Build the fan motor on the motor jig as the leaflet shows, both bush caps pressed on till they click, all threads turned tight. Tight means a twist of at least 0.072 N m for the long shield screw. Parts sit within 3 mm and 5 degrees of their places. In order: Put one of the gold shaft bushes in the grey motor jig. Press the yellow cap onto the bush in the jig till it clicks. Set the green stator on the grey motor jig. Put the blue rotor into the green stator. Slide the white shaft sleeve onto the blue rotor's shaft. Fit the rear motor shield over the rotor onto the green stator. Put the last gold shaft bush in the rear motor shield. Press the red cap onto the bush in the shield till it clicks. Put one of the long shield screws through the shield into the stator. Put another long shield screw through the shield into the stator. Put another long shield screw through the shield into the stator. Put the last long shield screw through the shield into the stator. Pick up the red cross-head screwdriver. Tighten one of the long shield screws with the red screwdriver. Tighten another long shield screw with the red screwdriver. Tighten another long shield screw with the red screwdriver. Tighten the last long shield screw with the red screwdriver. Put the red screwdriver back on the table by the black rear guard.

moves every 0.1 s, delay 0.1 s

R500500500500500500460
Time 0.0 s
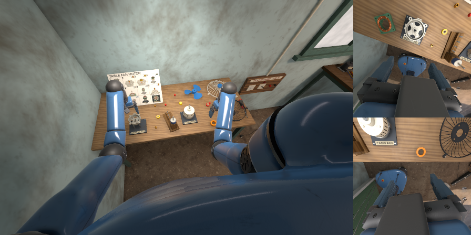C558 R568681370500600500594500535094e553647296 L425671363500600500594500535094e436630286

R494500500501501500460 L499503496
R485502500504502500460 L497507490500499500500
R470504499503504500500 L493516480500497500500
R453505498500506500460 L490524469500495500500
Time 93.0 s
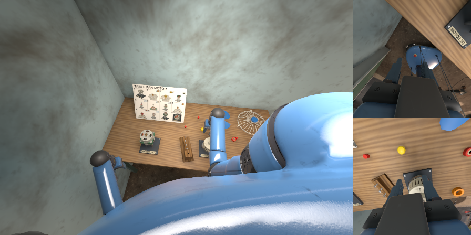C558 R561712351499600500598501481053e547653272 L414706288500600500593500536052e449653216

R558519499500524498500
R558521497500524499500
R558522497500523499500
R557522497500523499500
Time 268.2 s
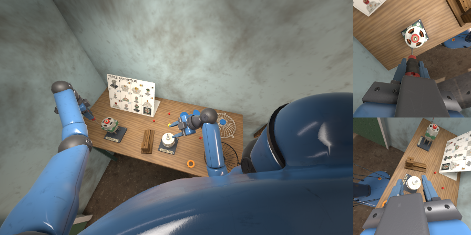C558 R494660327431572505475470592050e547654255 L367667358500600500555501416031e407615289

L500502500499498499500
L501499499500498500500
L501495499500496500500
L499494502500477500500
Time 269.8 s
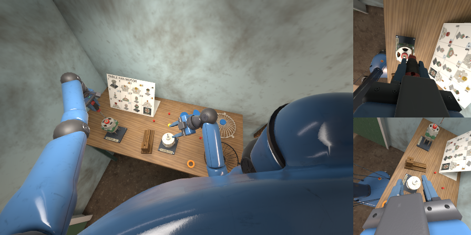C558 R494660327431572505475470592050e547654255 L372665373497600505520496598031e409603298

L501500501502446497500
L500499500501446497500
L500499500501446497500
L500499500502446498500
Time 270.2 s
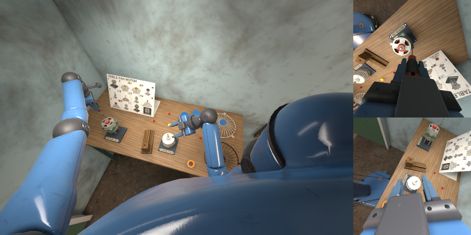C558 R494660327431573505475470592050e548654255 L372666373498600504441495581031e409602299

L500499499502446498500
L500499500501446497500
L500499500501450497500
L500499500501469499500
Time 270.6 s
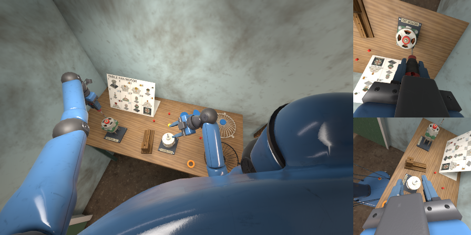C558 R494660327431572505475470592050e547654255 L372665373498600505401497512031e409602299

L500500499500489500500
hold
hold
L500500500
L500501500501500500500
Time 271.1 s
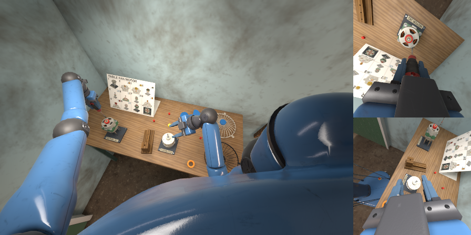C558 R494660327431572505475470592050e547654255 L372666373497600505400498493031e409602299

L499503500
L500505499500504500500
L500503500499523501500
L500503500499544503500
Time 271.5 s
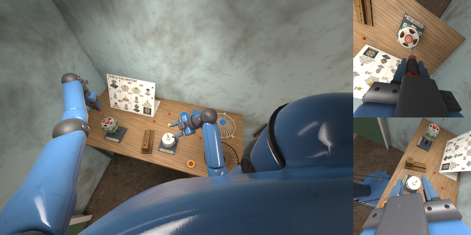C558 R494660327431572505475470592050e547654255 L372667373498600505400498500031e408602299

L500504500499554503500
L500504500499555503500
L500504500498555503500
L500504500498555503500
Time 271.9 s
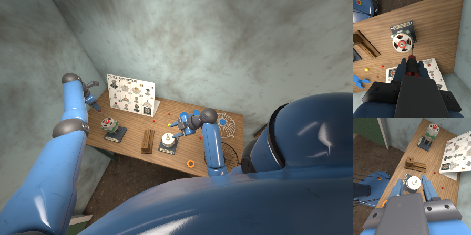C558 R494660327431572505475470592050e547654255 L372667374498600505431494572031e408602299

L499504500499555503500
L499503500499556503500
L500503500499555503500
L500503500499555504500
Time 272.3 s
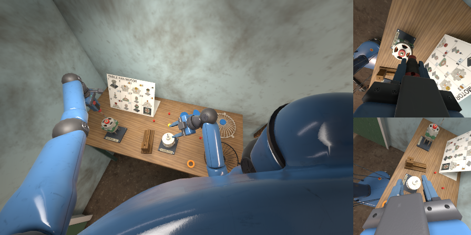C558 R494660327431572505475470592050e547654255 L372667373498600505508495600031e408602299

L500503500499556504500
L499503500498556503500
L499503500498555503500
L499503500499555503500
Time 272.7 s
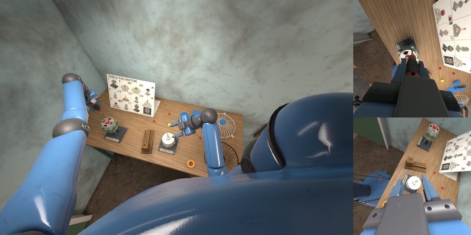C558 R494660327431572505475470592050e547654255 L372667373498600505574498567031e408602299

L499503500499555503500
L500503500499555503500
L500503500499555504500
L500503500499555504500
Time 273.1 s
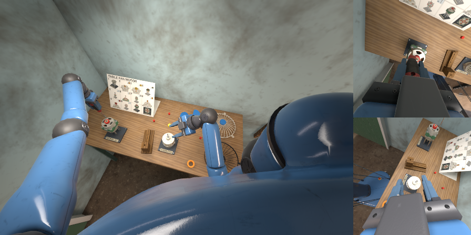C558 R494660327431572505475470592050e547654255 L372667373498600505598503480031e408602299

L499503500499556503500
L499503500498556503500
L499503500498555503500
L499503500499555503500
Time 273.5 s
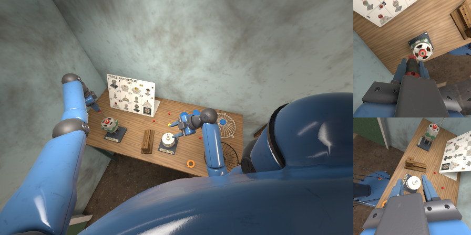C558 R494660327431572505475470592050e547654255 L372667373498600505549506413031e408602299

L500503500499555503500
L500503500499555503500
L500503500499555503500
L500503500499551503500
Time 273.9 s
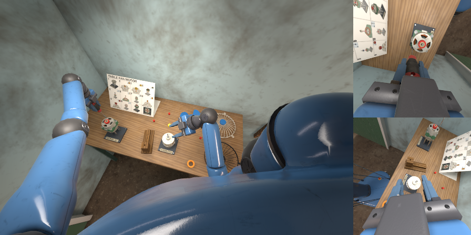C558 R494660327431572505475470592050e547654255 L372667373498600505468504405031e408602299

L500503500499532502500
hold
L500503500500502500500
hold
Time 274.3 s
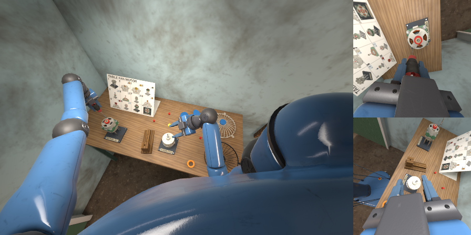C558 R494660327431572505475470592050e547654255 L372667373498600505435503424031e408602299

hold
L500500500500498500500
L501497500500492500500
L501496501500472499500
L500497500501452498500
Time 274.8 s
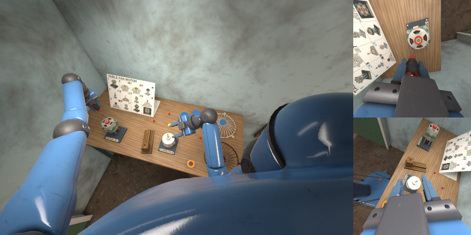C558 R494660327431572505475470592050e548654255 L372666373498600505438503421031e409603298

L500498499502444497500
L500499499502443497500
L500499500501443497500
L500500500501443497500
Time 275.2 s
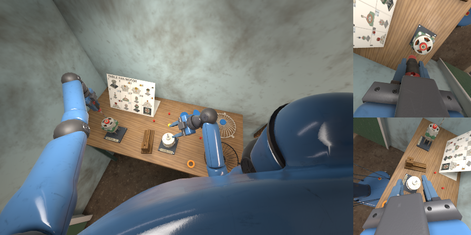C558 R494660327431572505475470592050e547654255 L372666373497600505503506400031e409603298

L500499500502442497500
L501499500502442497500
L501499499501443497500
L501500499501443497500
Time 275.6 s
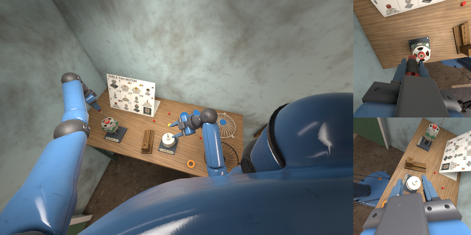C558 R494660327431573505475470592050e548654254 L372666373497600506585505448031e409603298

L500500500502442497500
L500499500502442497500
L500499499501442496500
L500500499501442496500
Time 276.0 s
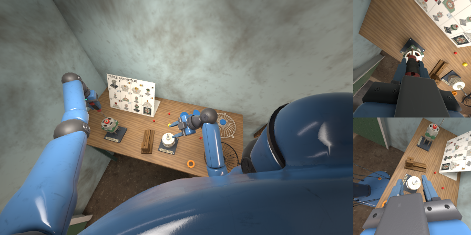C558 R494660327431572505475470592050e547654255 L372666373497600505594501534031e409603298

L500499500502443497500
L500499500502443498500
L501499500501442497500
L501500500501442497500
